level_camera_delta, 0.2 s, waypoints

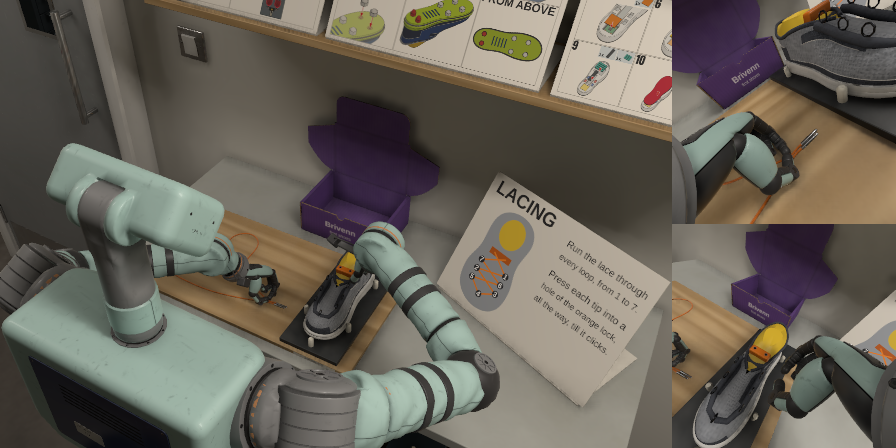R 43 989 978, -40 92 4, 48 17 86, 4, tips 15 28 91, 15 51 92, 6 37 63. L -150 1141 1052, 21 95 -24, -62 -6 -78, 0, tips 15 -29 89, 17 -39 90, 5 -36 60. Base. Camera 1150, 0 65 76, 100 0 0

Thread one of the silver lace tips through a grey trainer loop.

R501501501500500500499t500500500i500500500m500500500 L503501507500500500501t501488495i502509493m500500498 B500500500
